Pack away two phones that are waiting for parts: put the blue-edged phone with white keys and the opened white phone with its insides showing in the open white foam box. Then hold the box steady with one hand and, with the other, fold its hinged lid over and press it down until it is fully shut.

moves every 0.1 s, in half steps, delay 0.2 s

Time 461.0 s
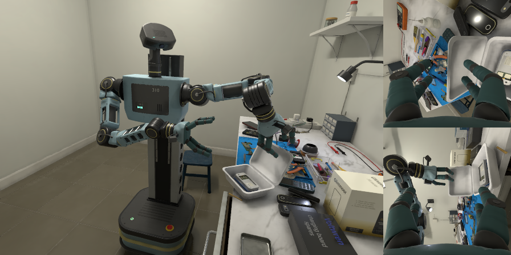C518 R518571428595500470500600500112t519434631i519566631m481566631r481434631e403599481 L580568415555581520424559472059t519538631i519462631m481462631r481538631e573526477

R499544501e504550498 Le487516502
R499540501e506550497 L499500501e487518502
R499536501e504544498 Le487516502
R499532501e501536499 Le489512500
R500528503e501530499 L499500504e492510500
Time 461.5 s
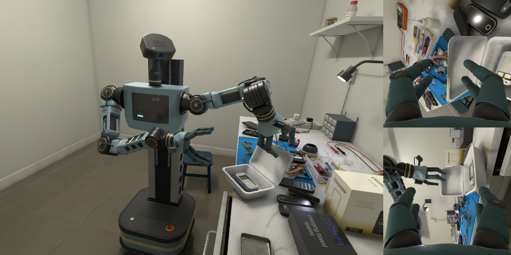C518 R518580428595500470500600500112t519434631i519566631m481566631r481434631e404609481 L580569415555581520424559472059t519538631i519462631m481462631r481538631e570530477

R499524504e500524500 Le492508500
R499520504e500522500 Le494508500
R497516503e500516500
R499512501e501512499
Re501506499
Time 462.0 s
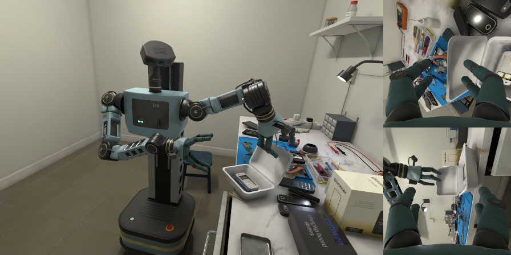C518 R518586428595500470500600500112t519434631i519566631m481566631r481434631e404615481 L580569415555581520424559471059t519538631i519462631m481462631r481538631e569531478

hold
hold
hold
Re491492489
Re478480474
Re469468460
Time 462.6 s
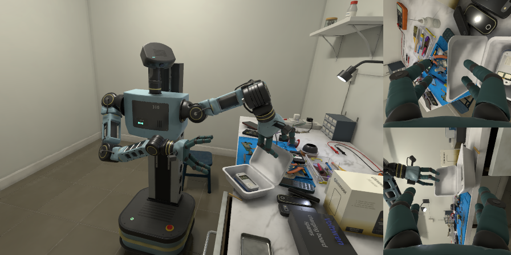C518 R518587428595500470500600500112t519434631i519566631m481566631r481434631e404615480 L580569415555581520424559472059t519538631i519462631m481462631r481538631e568532478

R503500500499498499500e467456450 L499502501
R522500493498490496500e478430433 L497514500e494492500
R539500482498486493500e494398418 L497530500500502500500e492484500
R557500474e521394427 L497540500e489478500
R561500472 L497542500e487478499
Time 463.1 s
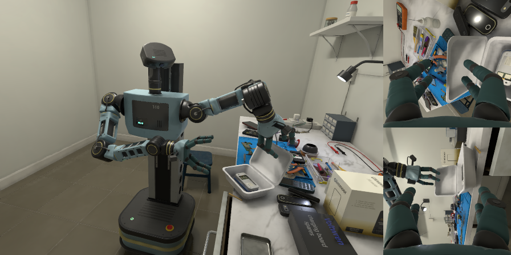C518 R522587428597498474502600499112t519434631i519566631m481566631r481434631e399604469 L579571415555581520424559472059t519538631i519462631m481462631r481538631e568531478

R557498482 L494540500e484476496
R546496488 L489536498e483478492
R531496493 L483528495e484480488
R521498495 L476520494e481480482
L460504487e474474478
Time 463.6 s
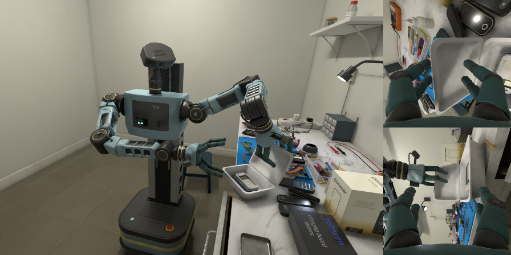C518 R533587423597497476503600499112t519434631i519566631m481566631r481434631e407590461 L578579414556581520424559472059t519538631i519462631m481462631r481538631e565526477

R507500501 L443490482
L430482476
R503498503 L425486475499500504500
L423494475497500506500
L423502475497500509500
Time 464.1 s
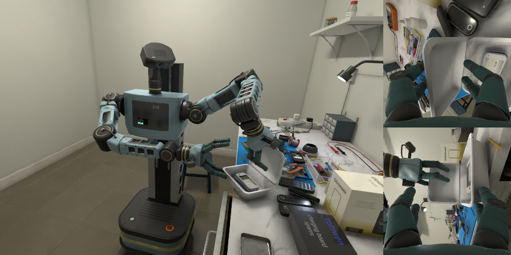C518 R535587423597497476503600499112t519434631i519566631m481566631r481434631e409588461 L568579411556581520424559472059t519538631i519462631m481462631r481538631e558521471

R500498503 L423514475496500510500
L425524475495500512500
L430534476495500512500
R500498503 L435540478495500512500e487516464
L446544482495500512500
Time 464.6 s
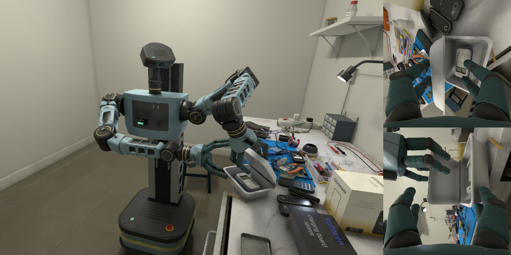C518 R535587422597497476503600499112t519434631i519566631m481566631r481434631e409587461 L552582405551584518421554471059t519538631i519462631m481462631r481538631e552520463

L458544486496500510500
R502498504 L470540491497500509500
L479536494
L484532496
R500498503 L489530498
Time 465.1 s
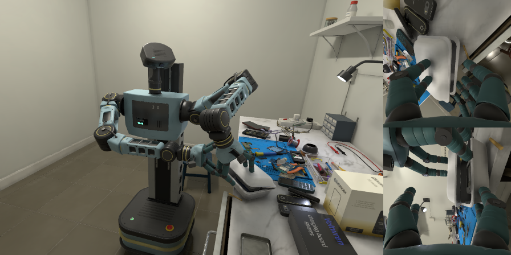C518 R535587422597497476503600499112t519434631i519566631m481566631r481434631e410587461 L542591401545588517418548470059t519538631i519462631m481462631r481538631e550523457

L492526500
R503498503 L494524500
Ri500498501 L499528501
R506500500 L501528501i500504500m500505501
R504500501 Li500506501m500507501
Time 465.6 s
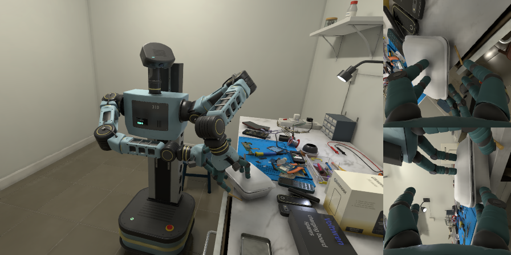C518 R536587422597497476503600499112t519434631i519567631m481566631r481434631e410586461 L539596400546587516418549470064t519538631i519457631m481457630r481538631e549523455

Ri500497501 L506520503i500509501m500510501
Li500511501m500512501
Ri500496502 Li500512501m500513501
Ri500495502m500499501 Li500514501m500514501
Lt500503500i500512501m500513501r500503500
